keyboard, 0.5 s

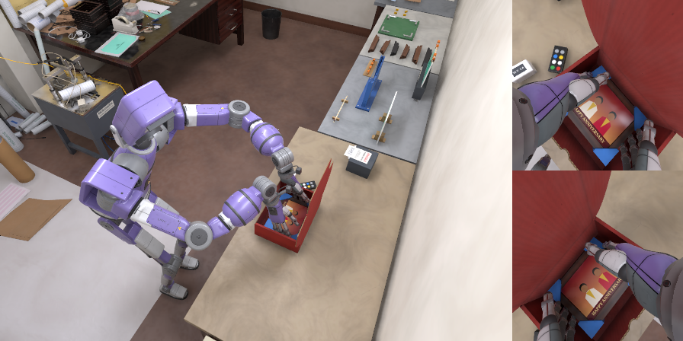R 140 1185 754, 49 69 53, -5 63 -78, 42, tips 69 87 86, 34 141 100, 6 149 107, -22 140 102. L 154 1184 787, -16 69 -70, -61 -63 -48, 42, tips 68 -88 87, 33 -141 100, 6 -150 106, -22 -141 102. Base. Camera 1269, 0 77 64, 100 -1 0

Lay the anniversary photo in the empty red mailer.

R> a4 f10 s8 x15 middle 0 1 -1 ring 0 2 -2 L> d4 f10 w8 x16 middle 0 -1 -1 ring 0 -2 -1
